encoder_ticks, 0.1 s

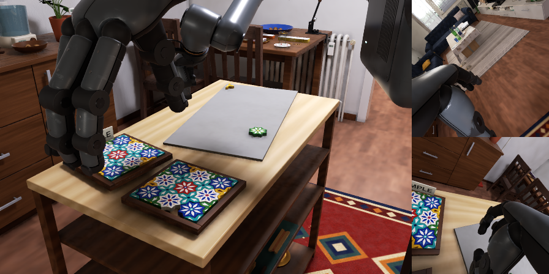R joints 78 58 -90 121 58 -99 143, 533 -170 958, 0 1 -100, 48 -88 -1, 13, tips 17 26 108, 26 67 109, 6 44 75, -13 40 67. L joints 67 124 -56 119 -98 84 -102, 429 443 1163, 0 0 -100, -49 -87 0, 96, tips 17 13 122, 29 -106 123, 6 -107 125, -18 -107 121. Torso joints 684. Base. Camera 315 716 1285, 16 -89 -44, -99 -17 -1
2932,2712,1019,3422,2706,917,3670,13,17,26,108,26,67,109,6,44,75,-13,40,67,2811,3455,1412,3402,929,3009,887,96,17,13,122,29,-106,123,6,-107,125,-18,-107,121,684,0,0,2048

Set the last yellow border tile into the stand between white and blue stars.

2922,2805,1012,3431,2715,934,3664,13,17,26,108,25,67,109,6,44,74,-13,40,66,2812,3454,1412,3402,929,3010,886,96,17,13,122,29,-106,123,6,-107,125,-18,-107,121,682,0,0,2048
